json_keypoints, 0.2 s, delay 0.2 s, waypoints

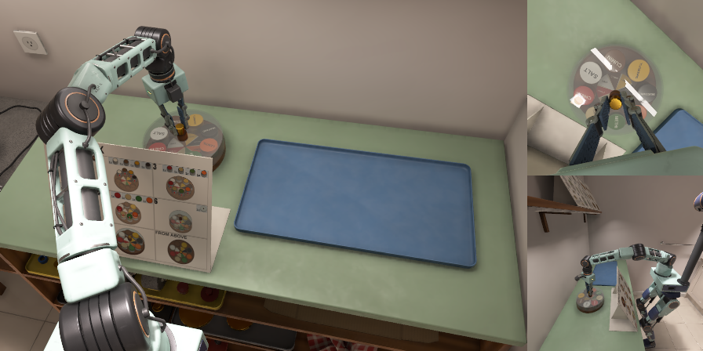R 678 164 115, 1 -1 -100, 78 -62 2, 25. Base. Camera -153 -319 1043, 59 18 -79, 22 -97 -6
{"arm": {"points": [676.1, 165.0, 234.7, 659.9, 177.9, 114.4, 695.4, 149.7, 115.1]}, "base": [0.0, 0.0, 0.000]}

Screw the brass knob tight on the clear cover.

{"arm": {"points": [675.1, 165.3, 234.7, 669.3, 171.3, 114.6, 683.3, 157.0, 114.9]}, "base": [0.0, -0.3, 0.000]}
